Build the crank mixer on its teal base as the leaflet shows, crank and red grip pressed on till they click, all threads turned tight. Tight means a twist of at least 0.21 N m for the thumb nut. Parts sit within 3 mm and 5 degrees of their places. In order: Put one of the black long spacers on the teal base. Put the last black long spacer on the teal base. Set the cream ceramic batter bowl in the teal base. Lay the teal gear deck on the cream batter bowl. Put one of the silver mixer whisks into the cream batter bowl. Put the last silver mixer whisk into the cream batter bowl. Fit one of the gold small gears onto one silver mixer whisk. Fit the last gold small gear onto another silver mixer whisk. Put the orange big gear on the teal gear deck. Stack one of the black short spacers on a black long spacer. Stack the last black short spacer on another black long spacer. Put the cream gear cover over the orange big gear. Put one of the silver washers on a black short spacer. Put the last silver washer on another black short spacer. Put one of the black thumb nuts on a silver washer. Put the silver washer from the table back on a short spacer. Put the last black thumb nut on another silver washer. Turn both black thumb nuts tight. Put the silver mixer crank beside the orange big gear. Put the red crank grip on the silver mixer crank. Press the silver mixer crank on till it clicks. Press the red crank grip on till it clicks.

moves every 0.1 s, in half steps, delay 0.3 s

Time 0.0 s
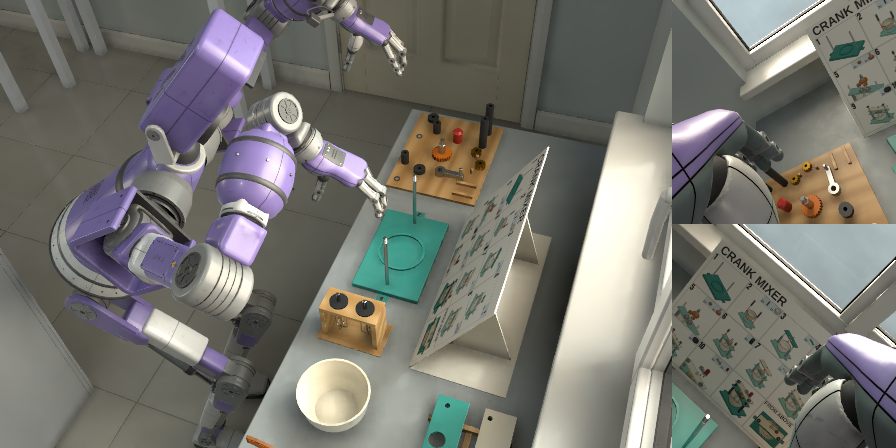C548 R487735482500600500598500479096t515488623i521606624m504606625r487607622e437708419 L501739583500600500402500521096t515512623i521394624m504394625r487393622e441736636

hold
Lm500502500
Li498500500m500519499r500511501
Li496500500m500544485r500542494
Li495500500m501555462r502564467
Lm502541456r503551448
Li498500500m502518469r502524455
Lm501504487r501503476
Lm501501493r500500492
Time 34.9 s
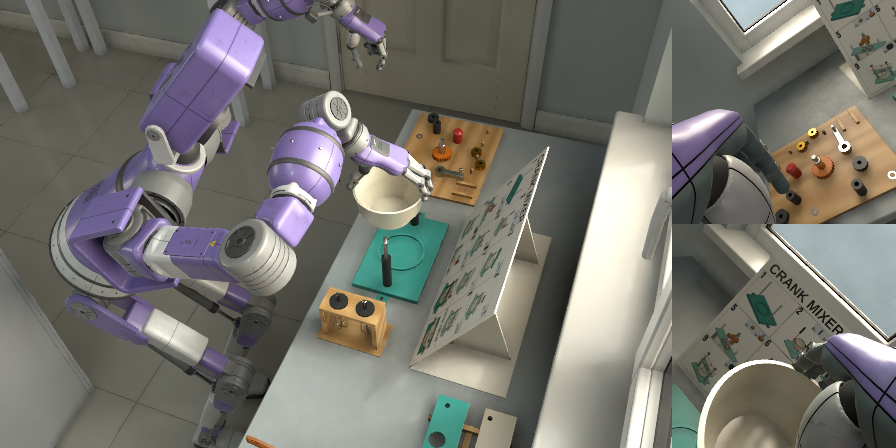C548 R507749503500600500599500490096t516474616i521617617m504618618r488614617e454714436 L499753606500600500404500529018t515476624i515430625m506457574r490460566e418741642

R504614510e520556508
R500612504e516556502
R498590499e510544497
R499566497t498529508m500489502
R499534497
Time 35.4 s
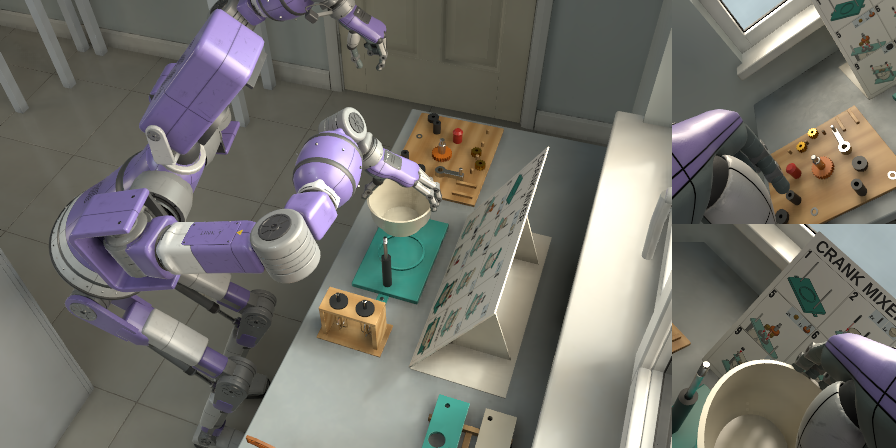C548 R512774515500600499599500487096t516474616i521617617m504618618r488614617e462724446 L499753606500600500404500529018t515476624i515430625m506457574r490460566e418741642

hold
R500498500
hold
Rt497527508r501493503
hold
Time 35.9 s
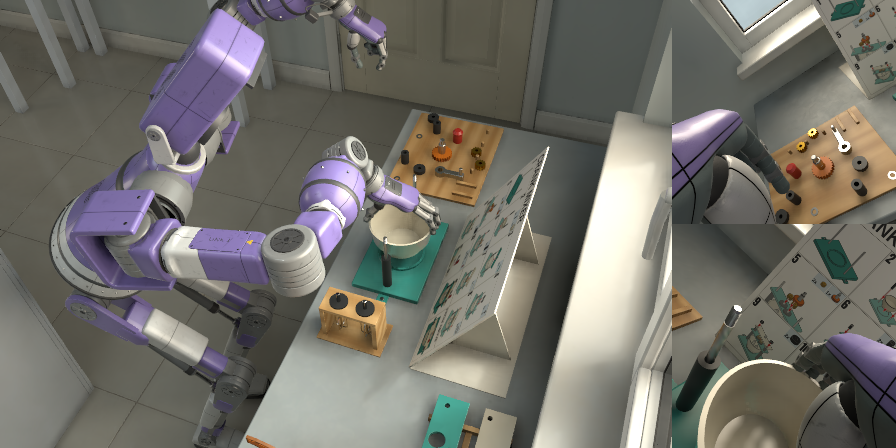C548 R512789515500600500599500487096t516475616i521618617m504619618r488614617e463732446 L499753606500600500404500529018t515476624i515430625m506457574r490460566e418741642

R499504497502500501500
R498512495506500500500t496527508r501491503
R498522495507500499500
R499530497504500500500
R500528500
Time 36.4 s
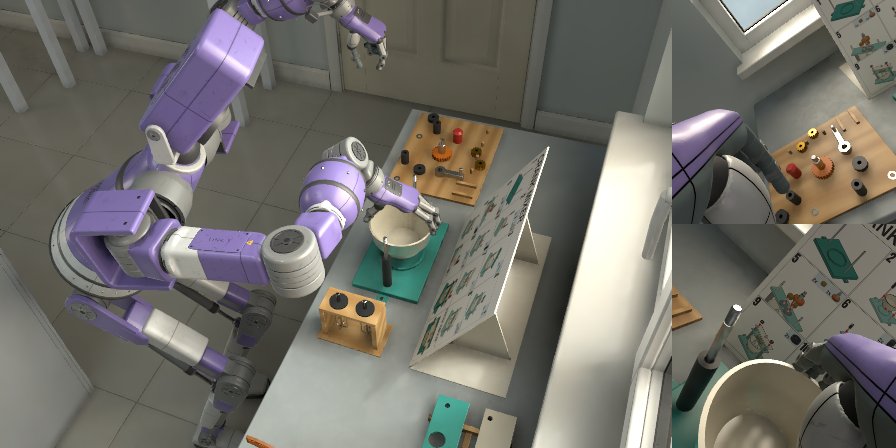C548 R511790515500600501599500487096t516475616i521618617m504619618r488614617e463732446 L499754606500600500404500529018t515476624i515430625m506457574r490460566e418741642

R500522500
R500512500
hold
hold
R500500500t498520507i499484506m501492502r501493503
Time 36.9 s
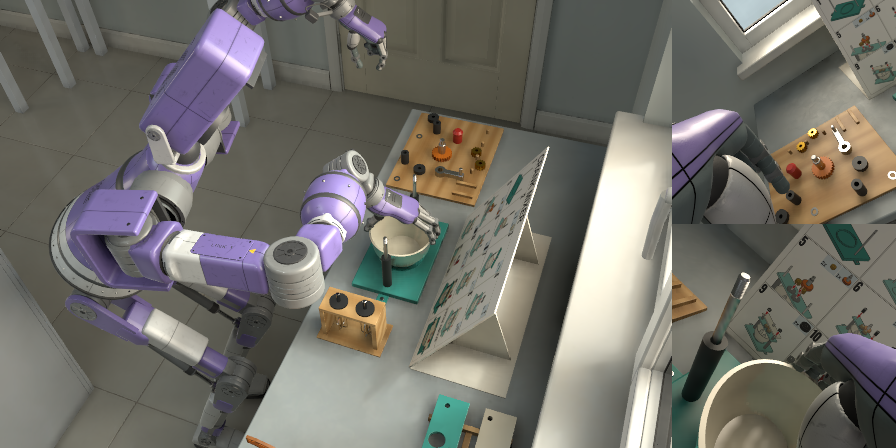C548 R511796514500600504599500487096t515475616i521618617m504619618r488614617e463737444 L499754606500600500404500529018t515476624i515430625m506457574r490460566e418741642

Rt499506503i500495502m500497501r500498501
Rt500500499i500501500m500501500r500501500
Rt499499499i500501499m500501499r500501499
Rt497498498i500501498m500501498r500501498
Rt499497498i500501498m500502498r500502498
Rt500494495i500506495m500505495r500506495
Rt501491491i500510491m500510491r500512490
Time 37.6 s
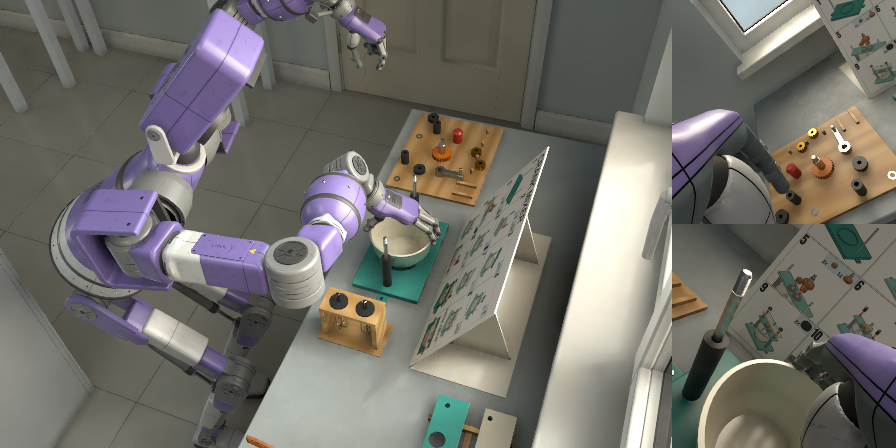C548 R511797514500600504599500487096t516473615i521620616m504621617r487616617e463737444 L499753606500600500404500529018t515476624i515430625m506457574r490460566e418741642

Rt500493493i500508493m500508493r500512490
Rt500497496
R500498500m500501499
R500482500
R500466500e496474498
